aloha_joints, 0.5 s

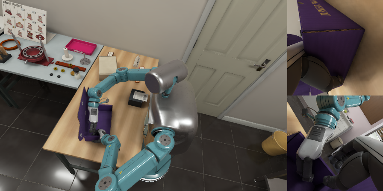R joints 78 16 -71 88 94 -53 -47, 487 102 115, 12 32 -94, -23 93 29, 30, tips 15 24 125, 21 70 126, 4 69 125. L joints 97 49 -124 130 1 -49 33, 476 140 22, 66 19 -73, -23 97 5, 6, tips 13 -36 123, 21 -56 124, 4 -57 124. Torso joints 225. Base. Camera 283 551 1070, -8 -63 -77, -98 -8 16
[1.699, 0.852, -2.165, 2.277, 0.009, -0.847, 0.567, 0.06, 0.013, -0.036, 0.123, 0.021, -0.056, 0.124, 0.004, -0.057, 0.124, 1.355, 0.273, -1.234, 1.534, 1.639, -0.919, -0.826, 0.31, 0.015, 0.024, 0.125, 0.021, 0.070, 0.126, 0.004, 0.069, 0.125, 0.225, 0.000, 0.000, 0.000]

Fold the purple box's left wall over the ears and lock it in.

[1.635, 0.853, -2.165, 2.249, -0.100, -0.859, 0.583, 0.00, 0.016, -0.045, 0.120, 0.021, -0.054, 0.123, 0.004, -0.056, 0.123, 1.340, 0.214, -1.229, 1.464, 1.651, -0.909, -0.857, 0.31, 0.015, 0.024, 0.125, 0.021, 0.070, 0.125, 0.004, 0.068, 0.125, 0.224, 0.000, 0.000, 0.000]
